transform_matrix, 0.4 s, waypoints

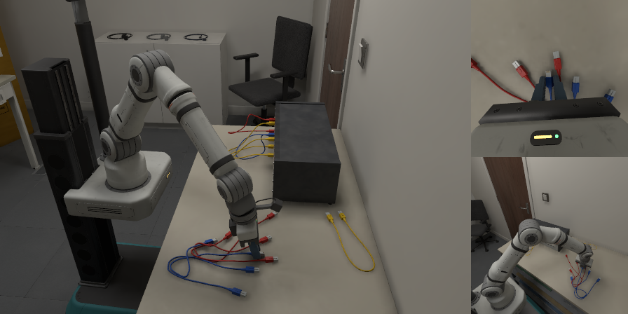R 566 -337 19, 24 4 -97, 15 -99 0, 16. Base. Camera 629 -1067 745, -13 85 -51, 99 15 -1
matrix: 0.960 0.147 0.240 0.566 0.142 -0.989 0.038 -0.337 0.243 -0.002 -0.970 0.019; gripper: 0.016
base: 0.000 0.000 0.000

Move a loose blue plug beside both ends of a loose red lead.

matrix: 0.959 0.150 0.240 0.566 0.145 -0.989 0.038 -0.337 0.243 -0.002 -0.970 0.019; gripper: 0.026
